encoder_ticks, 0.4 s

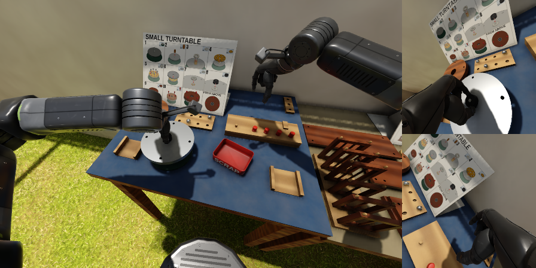R joints 107 37 -87 83 76 -67 33, 641 -153 151, 0 0 -100, 96 29 0, 48, tips 15 4 125, 15 89 125, 7 44 74, -10 40 66, -22 39 59. L joints 102 44 -87 129 59 -101 100, 454 158 90, -1 -1 -100, -94 -34 1, 11, tips 12 -30 123, 15 -69 125, 7 -45 63, -10 -42 56, -22 -42 51. Torso joints 186. Base. Head 6 40. Camera 155 9 465, 65 8 -76, 10 -100 -2
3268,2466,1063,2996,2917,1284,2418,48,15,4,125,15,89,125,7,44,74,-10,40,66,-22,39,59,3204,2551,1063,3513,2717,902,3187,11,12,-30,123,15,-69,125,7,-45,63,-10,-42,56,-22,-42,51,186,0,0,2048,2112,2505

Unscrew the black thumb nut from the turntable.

3267,2467,1063,2996,2917,1285,2418,48,15,4,125,15,89,125,7,44,75,-10,41,66,-21,39,59,3227,2512,1036,3491,2738,849,3292,0,23,-74,97,26,-18,94,7,-45,63,-10,-43,55,-22,-42,51,187,0,0,2048,2113,2505
